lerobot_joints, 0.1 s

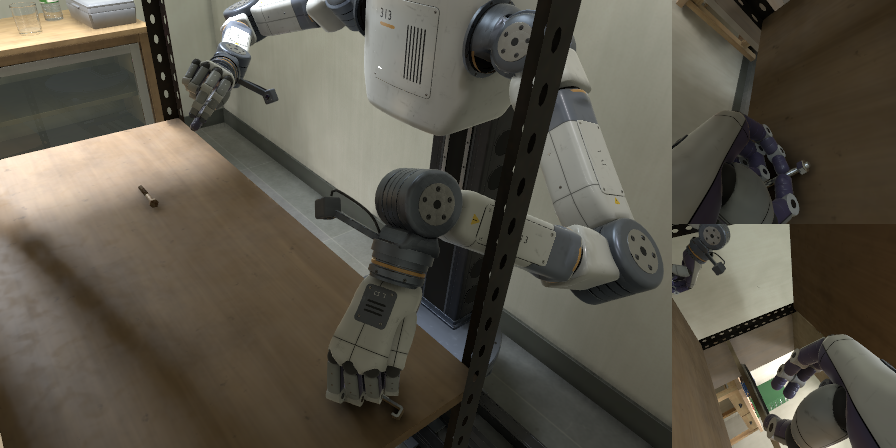R joints 42 70 -59 133 -47 -10 85, 491 -105 927, 77 45 -46, 3 69 72, 24, tips 15 28 124, 24 67 125, 6 66 125, -10 40 66, -22 39 59. L joints 23 49 -9 110 30 -92 39, 544 417 797, -2 4 -100, -91 -41 0, 0, tips 18 -39 104, 20 -53 106, 6 -44 70, -10 -40 62, -21 -40 55. Torso joints 551. Camera 787 706 1279, -48 -67 -56, -81 58 1
{"right_j1.pos": 42.5, "right_j2.pos": 69.6, "right_j3.pos": -59.2, "right_j4.pos": 133.1, "right_j5.pos": -46.7, "right_j6.pos": -9.5, "right_j7.pos": 84.5, "right_grip.pos": 25, "right_thumb_x.pos": 15.1, "right_thumb_y.pos": 27.7, "right_thumb_z.pos": 124.4, "right_index_x.pos": 23.7, "right_index_y.pos": 66.5, "right_index_z.pos": 125.4, "right_middle_x.pos": 6.1, "right_middle_y.pos": 66.0, "right_middle_z.pos": 125.5, "right_ring_x.pos": -9.8, "right_ring_y.pos": 40.0, "right_ring_z.pos": 66.1, "right_little_x.pos": -21.6, "right_little_y.pos": 38.6, "right_little_z.pos": 59.4, "left_j1.pos": 23.0, "left_j2.pos": 49.1, "left_j3.pos": -8.9, "left_j4.pos": 110.0, "left_j5.pos": 30.1, "left_j6.pos": -92.3, "left_j7.pos": 39.1, "left_grip.pos": 0, "left_thumb_x.pos": 17.8, "left_thumb_y.pos": -38.8, "left_thumb_z.pos": 104.2, "left_index_x.pos": 20.1, "left_index_y.pos": -52.8, "left_index_z.pos": 106.3, "left_middle_x.pos": 6.4, "left_middle_y.pos": -43.7, "left_middle_z.pos": 69.8, "left_ring_x.pos": -9.7, "left_ring_y.pos": -40.2, "left_ring_z.pos": 61.7, "left_little_x.pos": -20.9, "left_little_y.pos": -39.9, "left_little_z.pos": 55.3, "t1.pos": 550.6}

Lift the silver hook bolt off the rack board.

{"right_j1.pos": 42.4, "right_j2.pos": 69.6, "right_j3.pos": -59.2, "right_j4.pos": 133.1, "right_j5.pos": -46.8, "right_j6.pos": -9.5, "right_j7.pos": 84.5, "right_grip.pos": 25, "right_thumb_x.pos": 15.1, "right_thumb_y.pos": 27.9, "right_thumb_z.pos": 124.4, "right_index_x.pos": 23.7, "right_index_y.pos": 66.2, "right_index_z.pos": 124.6, "right_middle_x.pos": 6.0, "right_middle_y.pos": 66.2, "right_middle_z.pos": 125.6, "right_ring_x.pos": -9.8, "right_ring_y.pos": 40.1, "right_ring_z.pos": 66.0, "right_little_x.pos": -21.5, "right_little_y.pos": 38.6, "right_little_z.pos": 59.3, "left_j1.pos": 24.5, "left_j2.pos": 49.4, "left_j3.pos": -8.7, "left_j4.pos": 110.4, "left_j5.pos": 30.9, "left_j6.pos": -94.0, "left_j7.pos": 38.9, "left_grip.pos": 0, "left_thumb_x.pos": 19.1, "left_thumb_y.pos": -52.8, "left_thumb_z.pos": 96.8, "left_index_x.pos": 21.8, "left_index_y.pos": -39.7, "left_index_z.pos": 98.3, "left_middle_x.pos": 6.4, "left_middle_y.pos": -43.7, "left_middle_z.pos": 66.8, "left_ring_x.pos": -9.7, "left_ring_y.pos": -40.2, "left_ring_z.pos": 58.8, "left_little_x.pos": -20.6, "left_little_y.pos": -39.9, "left_little_z.pos": 54.2, "t1.pos": 550.7}
